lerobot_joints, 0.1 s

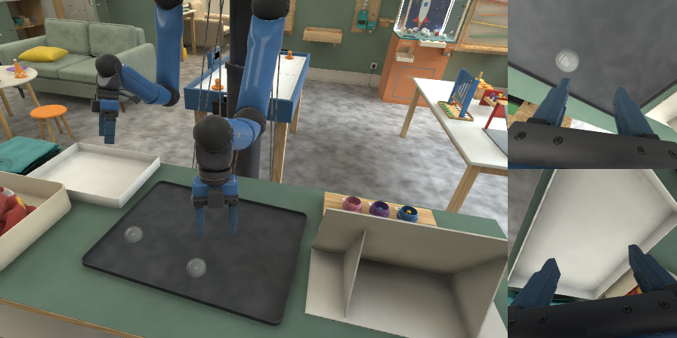R joints -10 5 125 0 -112 35, 478 -145 134, 31 5 -95, 40 90 18, 94. L joints 19 30 87 -4 -108 19, 592 410 123, 13 12 -98, -64 77 1, 60. Torso joints 665. Base. Camera 994 745 625, -71 -44 -55, -55 84 4
{"right_j1.pos": -10.1, "right_j2.pos": 4.8, "right_j3.pos": 125.1, "right_j4.pos": -0.1, "right_j5.pos": -111.8, "right_j6.pos": 35.1, "right_grip.pos": 100, "left_j1.pos": 19.2, "left_j2.pos": 29.7, "left_j3.pos": 87.1, "left_j4.pos": -4.1, "left_j5.pos": -107.6, "left_j6.pos": 19.2, "left_grip.pos": 64, "t1.pos": 665.1, "forward.pos": 0.0, "left.pos": 0.0, "turn_left.pos": 0.0}

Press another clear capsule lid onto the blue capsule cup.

{"right_j1.pos": -10.1, "right_j2.pos": 4.8, "right_j3.pos": 125.2, "right_j4.pos": -0.1, "right_j5.pos": -111.9, "right_j6.pos": 35.1, "right_grip.pos": 100, "left_j1.pos": 15.9, "left_j2.pos": 32.2, "left_j3.pos": 78.7, "left_j4.pos": -4.3, "left_j5.pos": -101.6, "left_j6.pos": 22.8, "left_grip.pos": 64, "t1.pos": 665.1, "forward.pos": 0.1, "left.pos": 0.0, "turn_left.pos": 0.0}
